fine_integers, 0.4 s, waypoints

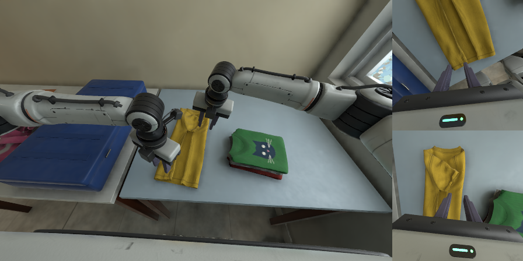R 536 -18 894, 24 11 -96, -17 -97 -15, 38. L 343 135 882, 3 9 -100, -44 -89 -9, 38. Base. Head 3 50. Camera 147 4 1315, 64 3 -76, 5 -100 0
53626,-1765,89352,-29735,2810,-3429,3793,34280,13497,88222,-29701,6879,-128,3791,0,0,0,526,8709

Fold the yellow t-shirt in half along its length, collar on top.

48082,-2099,89416,-29669,-3981,-1374,3793,34632,16112,88345,-28884,12016,-6,3791,-2,-3,-2,533,8687
